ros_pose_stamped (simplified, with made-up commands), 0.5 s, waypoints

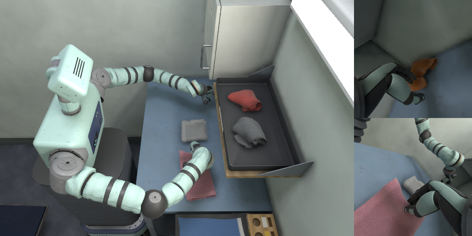R 519 16 64, -2 16 -99, -15 97 16, 3, tips 12 28 105, 17 43 105, 4 44 106. L 642 365 93, 20 17 -97, -74 -62 -26, 36, tips 13 -15 104, 18 -63 105, 3 -63 105. Base. Camera 464 -589 1072, -2 63 -77, 100 0 -2
right_pose: {position: {x: 0.5190, y: 0.0158, z: 0.0643}, orientation: {x: 0.078, y: -0.994, z: -0.082, w: 0.004}}
right_gripper: {position: 0.0032}
right_thumb: {thumb_x: 0.0123, thumb_y: 0.0282, thumb_z: 0.1049}
right_index: {index_x: 0.0173, index_y: 0.0434, index_z: 0.1054}
right_middle: {middle_x: 0.0042, middle_y: 0.0445, middle_z: 0.1058}
left_pose: {position: {x: 0.6423, y: 0.3647, z: 0.0932}, orientation: {x: -0.897, y: 0.422, z: -0.054, w: 0.120}}
left_gripper: {position: 0.0356}
left_thumb: {thumb_x: 0.0127, thumb_y: -0.0151, thumb_z: 0.1045}
left_index: {index_x: 0.0179, index_y: -0.0634, index_z: 0.1051}
left_middle: {middle_x: 0.0031, middle_y: -0.0634, middle_z: 0.1049}
base: {forward: 0.0000, left: 0.0000, turn_left: 0.000}

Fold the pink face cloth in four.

right_pose: {position: {x: 0.5210, y: 0.0078, z: 0.0703}, orientation: {x: 0.078, y: -0.991, z: -0.111, w: 0.009}}
right_gripper: {position: 0.0000}
right_thumb: {thumb_x: 0.0163, thumb_y: 0.0578, thumb_z: 0.0913}
right_index: {index_x: 0.0155, index_y: 0.0257, index_z: 0.0956}
right_middle: {middle_x: 0.0042, middle_y: 0.0341, middle_z: 0.1002}
left_pose: {position: {x: 0.6418, y: 0.3653, z: 0.0924}, orientation: {x: -0.897, y: 0.422, z: -0.054, w: 0.120}}
left_gripper: {position: 0.0354}
left_thumb: {thumb_x: 0.0129, thumb_y: -0.0150, thumb_z: 0.1045}
left_index: {index_x: 0.0179, index_y: -0.0625, index_z: 0.1051}
left_middle: {middle_x: 0.0032, middle_y: -0.0634, middle_z: 0.1049}
base: {forward: 0.0002, left: 0.0000, turn_left: 0.000}
